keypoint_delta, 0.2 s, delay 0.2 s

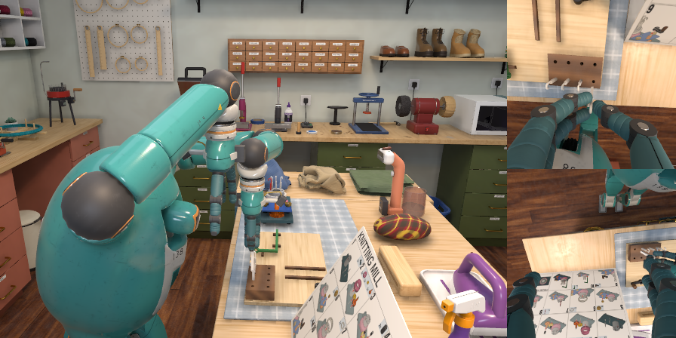R -59 322 741, 0 100 0, 9 0 100, 126, tips 0 -75 146, 12 74 147, -12 74 147. L 0 489 920, 0 100 0, -5 1 -100, 0, tips 0 9 146, 12 -7 147, -12 -8 146. Base. Camera 1540, 0 30 95, 100 -1 0

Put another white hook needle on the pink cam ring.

R500500500 L515461579509499501493499498t500499500i500502500m500502500
